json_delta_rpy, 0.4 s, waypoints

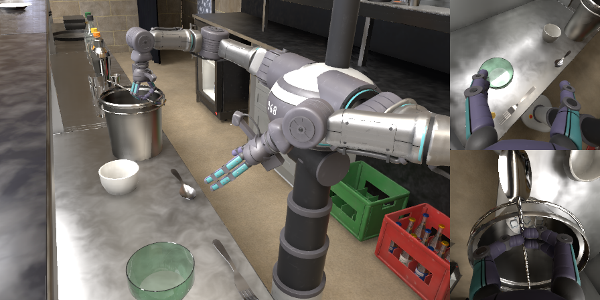R 332 -391 1049, 1 -3 -100, 93 36 0, 0, tips 0 -7 83, 8 3 84, -8 3 84. L 305 144 1107, 48 -60 -64, -73 -68 9, 83, tips 0 50 96, 8 -49 97, -8 -49 97. Camera 522 643 1421, -35 -81 -46, -92 39 1

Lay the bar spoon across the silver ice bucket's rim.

{"right": {"position": {"x": 0.1, "y": 0.0, "z": -4.6}, "thumb": {"thumb_x": 0.0, "thumb_y": 8.1, "thumb_z": -4.4}, "index": {"index_x": 0.0, "index_y": -7.9, "index_z": -6.0}, "middle": {"middle_x": 0.0, "middle_y": -7.6, "middle_z": -5.4}}, "left": {"position": {"x": 0.1, "y": 0.1, "z": 0.0}}}
